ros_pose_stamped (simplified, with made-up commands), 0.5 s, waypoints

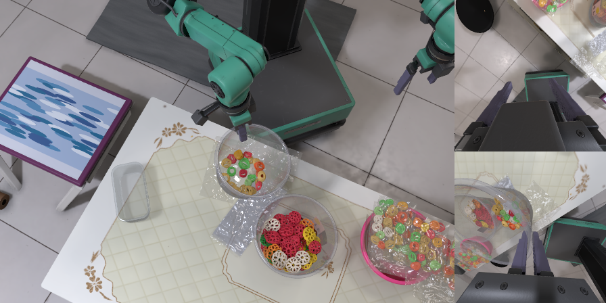R 352 -297 266, 11 11 -99, -99 -2 -11, 10. L 389 127 308, 0 0 -100, 0 -100 0, 80. Camera 753 -494 1282, -34 14 -93, 35 94 1
right_pose: {position: {x: 0.3517, y: -0.2974, z: 0.2664}, orientation: {x: -0.715, y: 0.695, z: 0.001, w: 0.077}}
right_gripper: {position: 0.0096}
left_pose: {position: {x: 0.3889, y: 0.1274, z: 0.3080}, orientation: {x: -1.000, y: 0.000, z: 0.001, w: 0.000}}
left_gripper: {position: 0.0800}

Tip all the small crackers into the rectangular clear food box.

right_pose: {position: {x: 0.3202, y: -0.4150, z: 0.2529}, orientation: {x: -0.750, y: 0.662, z: -0.020, w: -0.012}}
right_gripper: {position: 0.0074}
left_pose: {position: {x: 0.3889, y: 0.1276, z: 0.3080}, orientation: {x: -1.000, y: 0.000, z: 0.001, w: 0.001}}
